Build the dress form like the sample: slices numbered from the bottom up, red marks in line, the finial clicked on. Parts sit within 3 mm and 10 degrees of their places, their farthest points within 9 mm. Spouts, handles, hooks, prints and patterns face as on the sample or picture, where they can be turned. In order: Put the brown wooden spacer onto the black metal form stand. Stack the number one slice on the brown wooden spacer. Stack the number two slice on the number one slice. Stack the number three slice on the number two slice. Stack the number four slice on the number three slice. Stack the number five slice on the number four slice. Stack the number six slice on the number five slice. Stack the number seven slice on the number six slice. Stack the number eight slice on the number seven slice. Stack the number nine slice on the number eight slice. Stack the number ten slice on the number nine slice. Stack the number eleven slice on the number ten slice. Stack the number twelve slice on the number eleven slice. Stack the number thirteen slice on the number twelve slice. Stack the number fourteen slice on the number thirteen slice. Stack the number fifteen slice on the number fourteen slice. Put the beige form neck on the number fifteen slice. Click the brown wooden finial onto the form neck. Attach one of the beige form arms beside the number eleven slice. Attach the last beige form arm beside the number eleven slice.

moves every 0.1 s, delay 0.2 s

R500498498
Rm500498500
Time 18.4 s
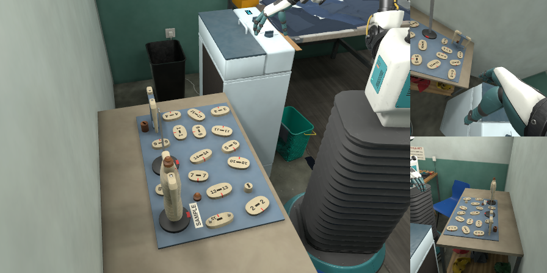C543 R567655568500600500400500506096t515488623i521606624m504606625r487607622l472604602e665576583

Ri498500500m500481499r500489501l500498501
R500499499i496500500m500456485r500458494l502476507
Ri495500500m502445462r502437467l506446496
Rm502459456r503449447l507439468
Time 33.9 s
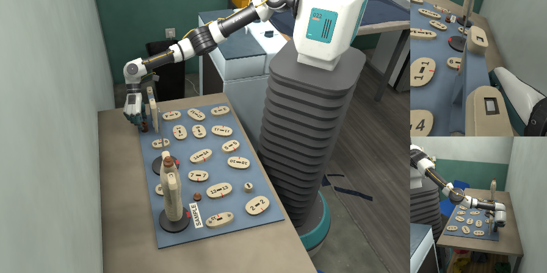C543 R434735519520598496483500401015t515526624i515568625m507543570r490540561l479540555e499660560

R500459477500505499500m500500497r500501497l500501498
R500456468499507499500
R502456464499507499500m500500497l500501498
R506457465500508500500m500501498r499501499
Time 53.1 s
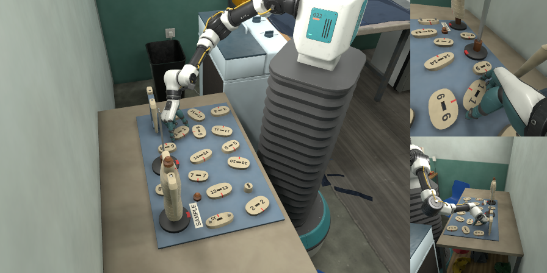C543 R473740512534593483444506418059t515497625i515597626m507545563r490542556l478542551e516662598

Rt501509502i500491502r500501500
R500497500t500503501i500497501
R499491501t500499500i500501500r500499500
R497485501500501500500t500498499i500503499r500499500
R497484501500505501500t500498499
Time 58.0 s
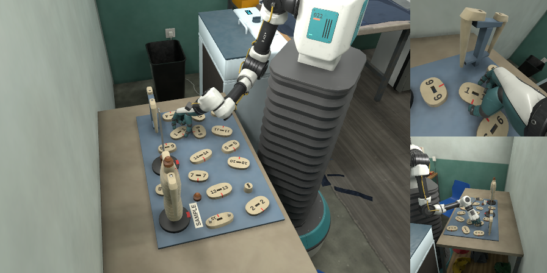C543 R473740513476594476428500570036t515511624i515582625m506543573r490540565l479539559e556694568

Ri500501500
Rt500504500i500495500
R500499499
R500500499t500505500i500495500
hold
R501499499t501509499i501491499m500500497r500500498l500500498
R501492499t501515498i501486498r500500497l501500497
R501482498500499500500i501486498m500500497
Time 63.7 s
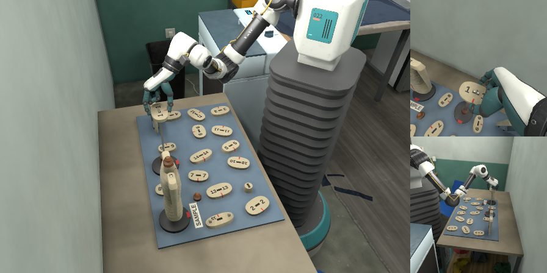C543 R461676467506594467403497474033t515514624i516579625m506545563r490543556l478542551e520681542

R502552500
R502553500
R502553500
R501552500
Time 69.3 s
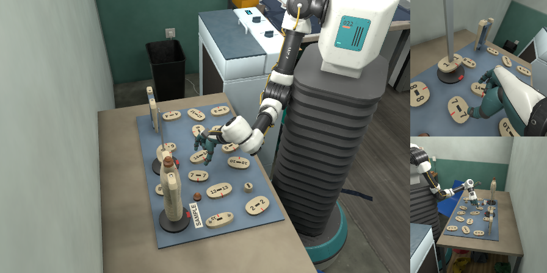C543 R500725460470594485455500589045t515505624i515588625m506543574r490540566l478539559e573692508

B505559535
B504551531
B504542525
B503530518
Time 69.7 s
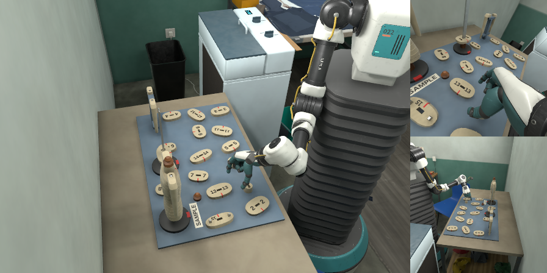C543 R530725433471594482445500584045t515505624i515588625m506543574r490540566l478539559e597692490

B502517510
hold
hold
hold
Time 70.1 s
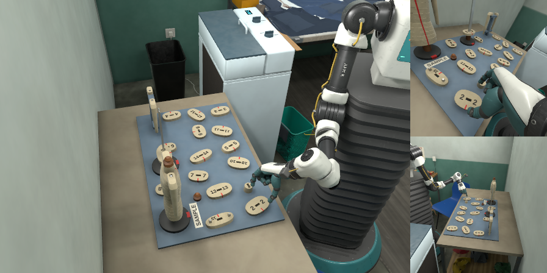C543 R548725421472594480441499580045t515505624i515588625m506543574r490540566l478539559e610692481

hold
hold
hold
hold
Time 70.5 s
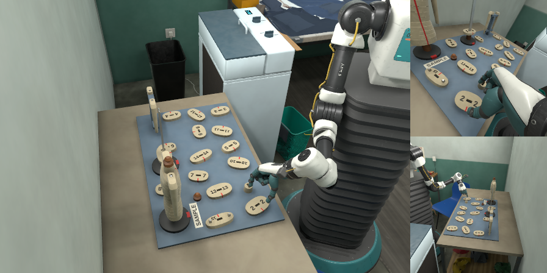C543 R545726422473594480441500580045t515505624i515588625m506543574r490540566l478539559e610692481

hold
hold
hold
hold
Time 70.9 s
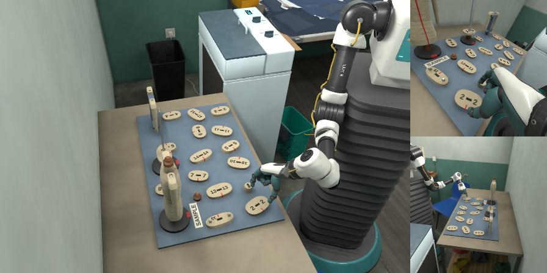C543 R547725421473594480441500580045t515505624i515588625m506543574r490540566l478539559e611692481

R502505499
R502513498
R501521498
R500523498500499500500
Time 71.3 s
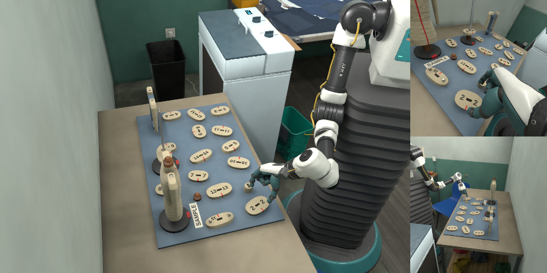C543 R546726421473594480441500580045t515505624i515588625m506543574r490540566l478539559e611692481

R499521498
R499517497t500505500i500495500
R498513498m500500499
R499510498m500501500
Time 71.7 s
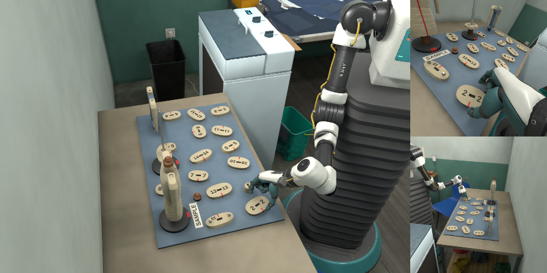C543 R546735420473594480440500580045t515505624i515588625m506543574r490540566l478539559e611692481

Rt500505500i500495500
R500501500t500510500i500490500m500500497r500500497l501501498
Rt500500501i500501500m500499500r500500501l501500500
Rt500498500m500500501r500500501
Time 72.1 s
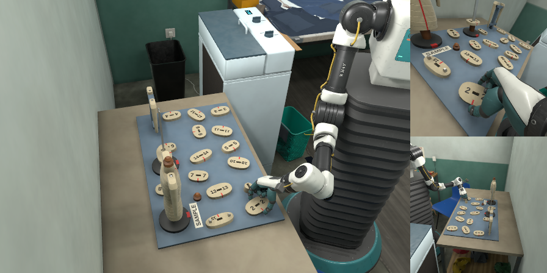C543 R545740419473594480440500580039t515510624i515583625m506544574r490540566l478539559e610691480

Ri500503500m500500502l500500501
hold
Rt500505500i500495500
Ri500496500
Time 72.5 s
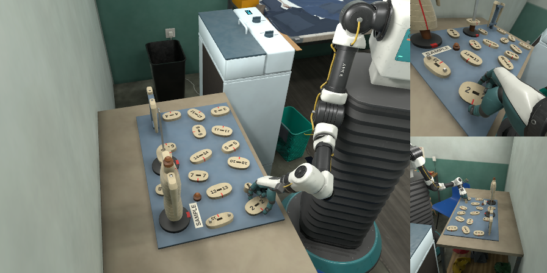C543 R545740419473594480440500580036t515512625i515582626m506543574r490540566l479539559e610691480

R501499500i500495500
Ri500497500
R501498499t501508499i501491499m500500497r500500498l500500498
R501490499t501514498i501486498r500500497
R501480497500498500500t501514498i501486498m500500497l501500497
R501469491500493500500t501516498i501485498m500500497r500500497
R501464484500487500500m500500497r500500497l501501498
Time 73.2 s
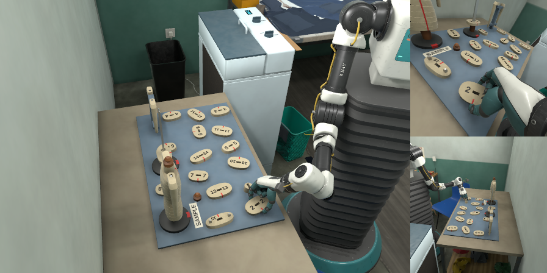C543 R545738419473594480440500580034t515513624i515580625m506544572r490540564l478539558e610691480

R502463477500482500500m500500497l501501498
R502465474500480500500m500500497r500500497l500500498
R502467473500480500500m500500497l500500498
R501468473500479500500
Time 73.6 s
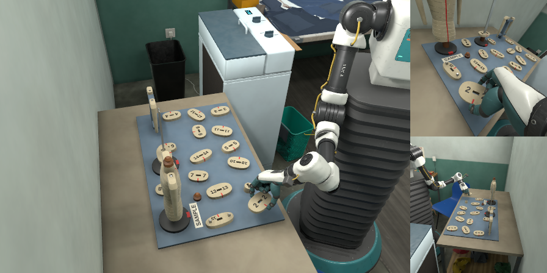C543 R546725412478594475426500567034t515513624i515580625m506544568r490540561l479540555e610691479

R502468473500479500500m500500497r500501497l500501498
R502467473500479500500
R502465473500479500500
R502466473500479500500m500501499r500501499l500501499
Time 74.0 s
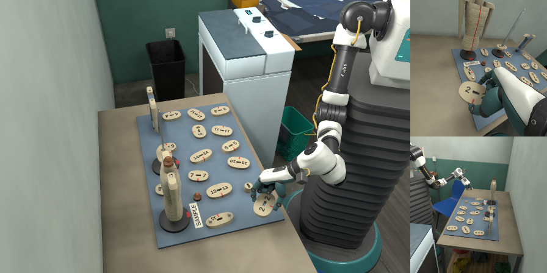C543 R546715402485594471412500547034t515513624i515580625m506544565r490540559l479540553e610689475

R502466474500480500500
R503465474499479500500
R503465474499479500500t500516498m500501499r499502499
R503466474500479501500
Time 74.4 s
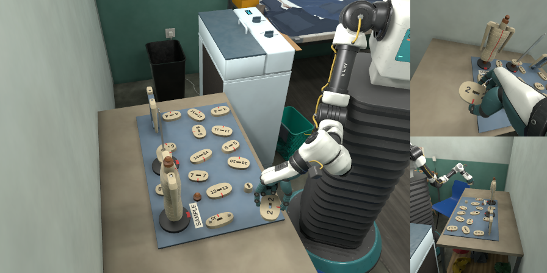C543 R547700390495595468401500517034t515513624i515580625m506545563r490541557l478542551e608686469

R502466473500479501500
R503467474499479500500
R503467474499479500500
R504466474499479500500
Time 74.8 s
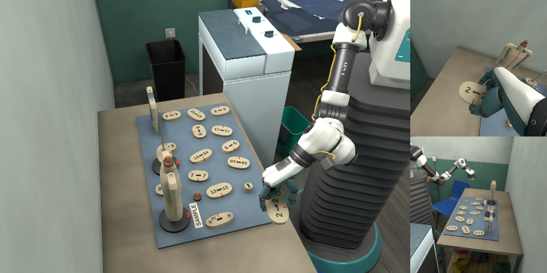C543 R548687379504595468401500488035t514513624i515580625m506545562r490543556l478542551e604681462

R504466475500480500500
R504467476500480500500
R504467475499479500500
R504467476499480500500
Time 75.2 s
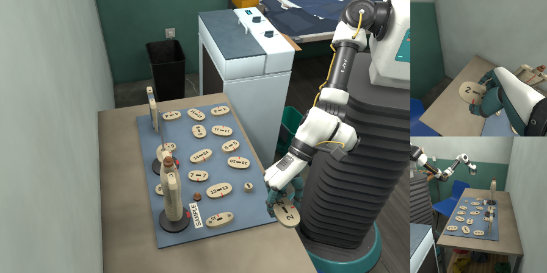C543 R549675369513594470408500460035t514513624i515580625m506545562r490543556l478542551e599673455

R503469478499481500500
R504474481499484499500
R503483486499488499500
R502491491499492500500
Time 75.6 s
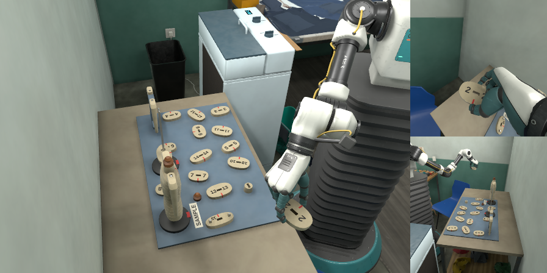C543 R551663359521594474422500437035t514513624i515580625m506545562r490543556l478542551e594663447

hold
R502498500500499500500
R502498501
hold
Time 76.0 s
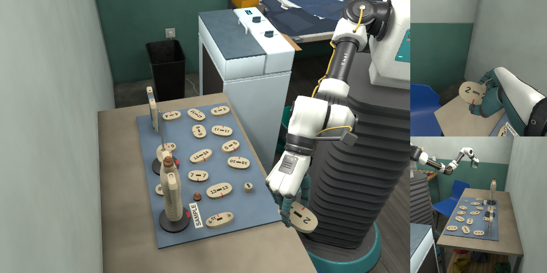C543 R551660356524594476429500430035t514513624i515580625m506545562r490543556l478542551e591657444

hold
B500498497
B498493488
B495484475
B492476461
B490468449
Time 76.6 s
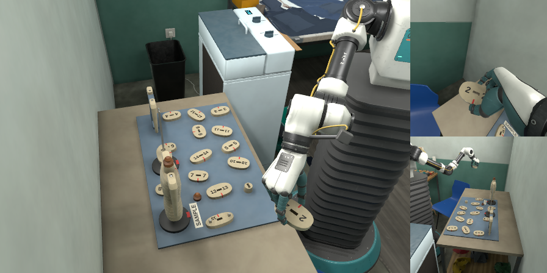C543 R547661358524594476427500431035t514513624i515580625m506545562r490543556l478542551e590657446

B488462440
B486458433
B484456429
Rt502516498 B484455427
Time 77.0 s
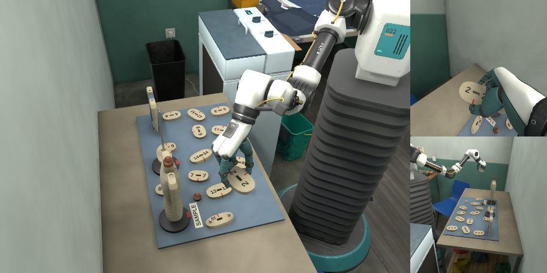C543 R515661387520594472418500443035t514513624i515580625m506545562r490543556l478542551e573658464

B485457430
B486460434
B487464440
B490469450
